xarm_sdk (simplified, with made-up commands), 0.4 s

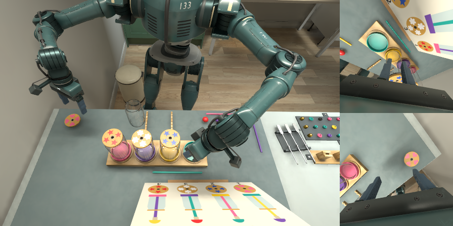R 483 -291 164, 17 -4 -98, -26 -97 0, 86. L 562 188 179, 0 -35 -94, 79 -58 22, 26. Base. Camera 770 156 726, -52 -11 -84, -24 97 2
right.set_servo_cartesian([483.1, -290.8, 164.3, -179.8, -10.1, -15.0])
right.set_gripper_position(668)
left.set_servo_cartesian([561.9, 187.8, 178.5, 167.1, 15.9, 49.9])
left.set_gripper_position(202)
base.move(0.0, 0.0, 0.0)

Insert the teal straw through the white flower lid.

right.set_servo_cartesian([483.0, -290.7, 164.4, -179.8, -10.1, -15.0])
left.set_servo_cartesian([567.6, 204.1, 159.0, 169.7, 22.1, 67.5])
left.set_gripper_position(201)
